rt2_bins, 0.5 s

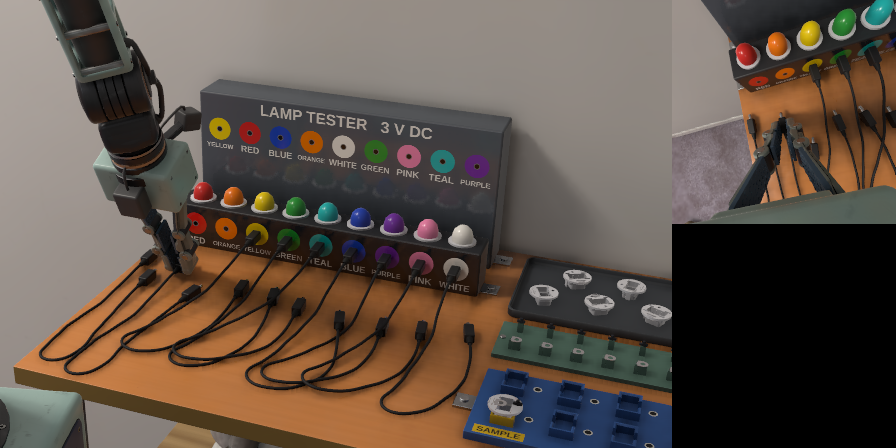R 651 -37 30, 41 -11 -90, -26 -97 0, 11. Camera -472 -319 610, 90 7 -42, 9 -100 2

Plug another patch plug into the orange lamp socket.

0 155 103 143 129 127 132 255
